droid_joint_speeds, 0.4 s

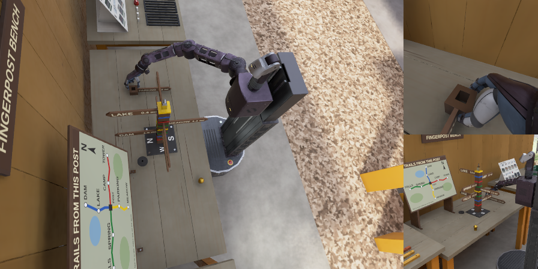R joints 69 46 -91 50 130 -34 -14, 630 -281 25, 0 50 -86, 100 0 0, 43, tips 13 12 104, 20 68 105, 5 68 105, -8 34 53, -18 33 48. Torso joints 541. Base. Camera 605 530 1303, -25 -32 -91, -96 19 20

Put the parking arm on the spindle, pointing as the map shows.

[0.10, 0.03, -0.16, 0.05, 0.11, 0.04, 0.00, 0.64, 0.000, 0.000, 0.000, 0.000, -0.004, -0.001, 0.000, -0.003, -0.001, 0.000, 0.000, -0.003, -0.001, 0.001, -0.005, 0.000, 0.000, 0.000, 0.000]
